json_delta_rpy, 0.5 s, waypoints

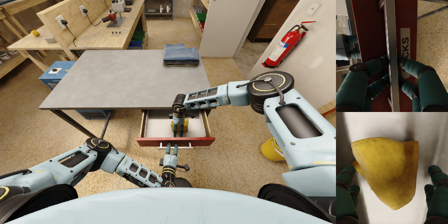R 457 -60 36, 0 0 -100, -100 0 0, 112, tips 19 -66 131, 19 66 131, -19 66 131, -19 -66 131. L 326 -27 47, 92 -15 -37, -37 7 -93, 0, tips 19 6 129, 19 -3 129, -19 -3 129, -19 6 130. Base. Head 0 55. Camera 126 -1 661, 57 0 -82, 0 -100 0

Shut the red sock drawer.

{"right": {"position": {"x": -7.1, "y": -18.9, "z": 103.9}, "rotation": {"roll": 0.0, "pitch": 0.4, "yaw": -1.0}, "thumb": {"thumb_x": 0.0, "thumb_y": 0.1, "thumb_z": 0.0}, "index": {"index_x": 0.0, "index_y": -0.1, "index_z": 0.1}, "middle": {"middle_x": 0.0, "middle_y": -0.1, "middle_z": 0.1}, "ring": {"ring_x": 0.0, "ring_y": -0.2, "ring_z": -0.1}}, "left": {"position": {"x": -0.2, "y": 0.4, "z": -0.2}, "rotation": {"roll": 0.0, "pitch": -0.1, "yaw": -0.2}, "thumb": {"thumb_x": -0.1, "thumb_y": -22.5, "thumb_z": -14.3}, "index": {"index_x": 0.0, "index_y": 32.6, "index_z": -26.3}, "middle": {"middle_x": 0.0, "middle_y": 33.0, "middle_z": -27.3}, "ring": {"ring_x": 0.0, "ring_y": -37.2, "ring_z": -29.8}}}
